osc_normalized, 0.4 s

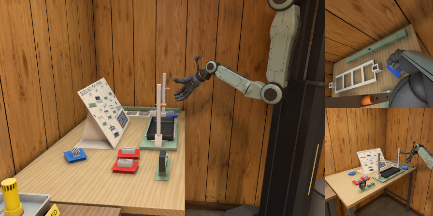R 362 -457 211, 91 -28 -30, -41 -66 -64, 115, tips 18 -43 127, 27 154 127, 5 153 128, -17 150 127. Base. Camera 1021 808 489, -41 -87 -27, -91 42 1

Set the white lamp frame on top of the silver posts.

[0.009, 0.062, 0.005, -0.030, 0.008, 0.055, -1.00, -0.005, 0.033, 0.021, 0.001, -0.038, 0.038, 0.001, -0.038, 0.039, -0.004, -0.003, 0.023, 0.000, 0.000, 0.000]
